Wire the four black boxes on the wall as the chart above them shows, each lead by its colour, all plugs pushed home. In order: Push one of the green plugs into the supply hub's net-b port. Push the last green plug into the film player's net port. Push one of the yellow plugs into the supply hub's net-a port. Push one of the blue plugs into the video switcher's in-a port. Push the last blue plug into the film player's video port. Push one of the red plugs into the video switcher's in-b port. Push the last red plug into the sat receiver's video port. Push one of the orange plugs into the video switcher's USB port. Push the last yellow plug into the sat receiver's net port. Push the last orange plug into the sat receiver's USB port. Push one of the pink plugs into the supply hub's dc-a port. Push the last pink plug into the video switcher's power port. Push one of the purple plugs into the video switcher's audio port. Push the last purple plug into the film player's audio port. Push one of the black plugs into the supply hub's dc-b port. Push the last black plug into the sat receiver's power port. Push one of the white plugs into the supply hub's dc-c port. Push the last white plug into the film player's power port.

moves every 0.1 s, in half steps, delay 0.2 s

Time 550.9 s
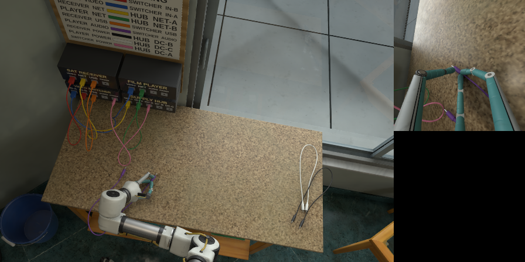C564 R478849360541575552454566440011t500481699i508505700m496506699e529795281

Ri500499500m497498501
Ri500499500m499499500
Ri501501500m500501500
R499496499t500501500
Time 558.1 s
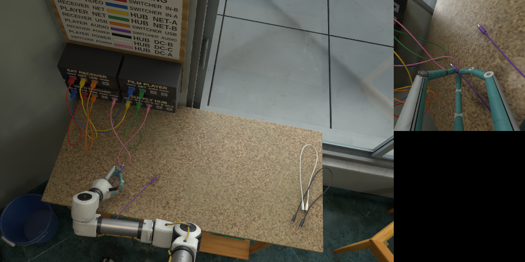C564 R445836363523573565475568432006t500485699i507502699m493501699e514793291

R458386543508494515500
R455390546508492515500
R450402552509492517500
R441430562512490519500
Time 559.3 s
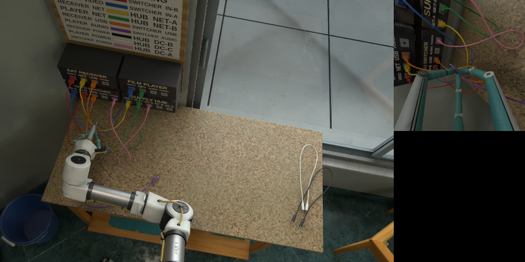C564 R421806397495565576465570438006t500485699i507502699m493501699e505779306

hold
hold
R499498499
hold
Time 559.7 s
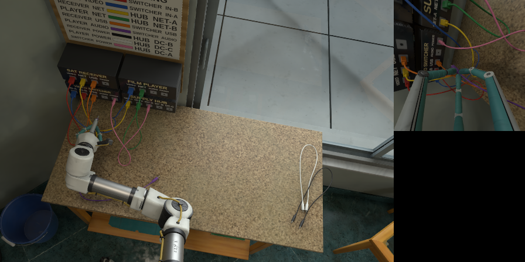C564 R421808403494565576465570438006t500485699i507502699m493501699e504778307

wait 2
R499496504
R502496513
R506494527499498501500
R507496536
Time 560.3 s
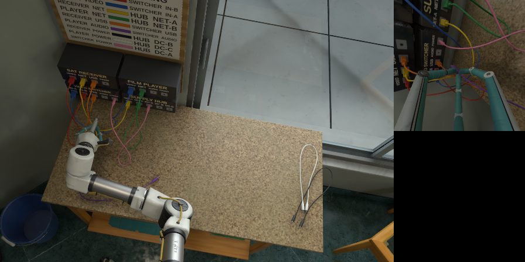C564 R421807404494565576465570438006t500485699i507502699m493501699e505778307

R509494543496498502500
R509494546
R509492546497498500500
R509494546497498500500
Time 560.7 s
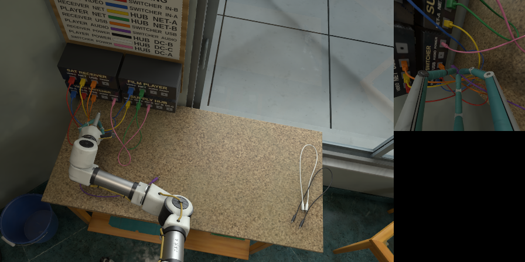C564 R423807410493566575465569436006t500485699i507502699m493501699e504776309

R509492546497498500500
R509492543
R507494534499498501500
R505494524
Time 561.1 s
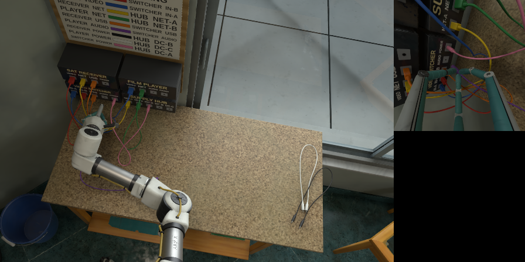C564 R424806419492567574465567435006t500485699i507502699m493501699e503772312

R502496513
hold
hold
hold
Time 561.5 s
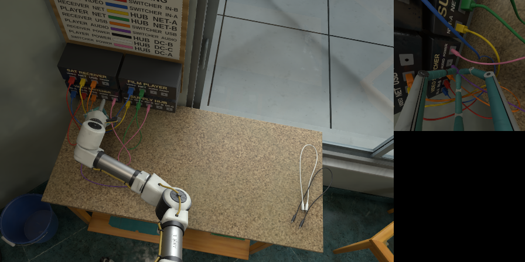C564 R426806423491568573465567434006t500485699i507502699m493501699e502769313

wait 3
R497500503497500500500
R497500506
R496500510496500499500
R496502510
R496502510
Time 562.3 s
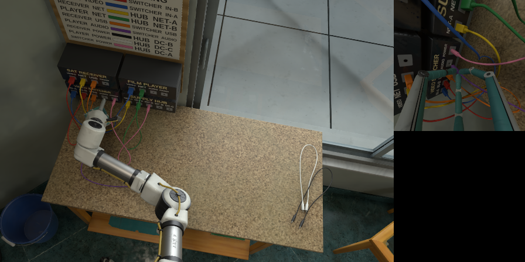C564 R425806424491568572465566433006t500485699i507501699m493501699e502769314

R495502509497500500500
R496502507
R496500507
R497500506
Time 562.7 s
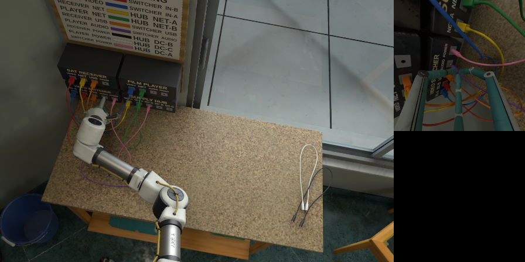C564 R425807426491570571466565432006t500485699i507501699m493501699e500767315

R499500504
hold
R499498501
hold
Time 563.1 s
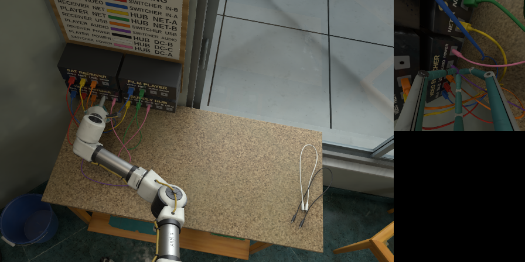C564 R425808427491570571465564432006t500485699i507502699m493501699e499767315

hold
R499498501
hold
hold
hold
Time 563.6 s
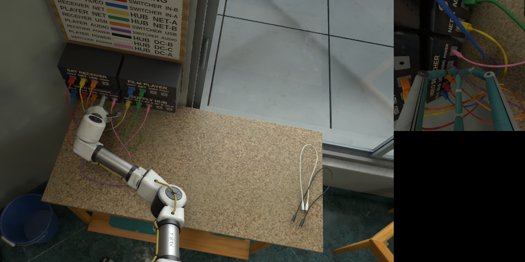C564 R425808428491570571465564432006t500485699i507502699m493502699e498767315

R499498499504500498500
R499500499511502497500
R497502497520506496500
R496504496529508494500
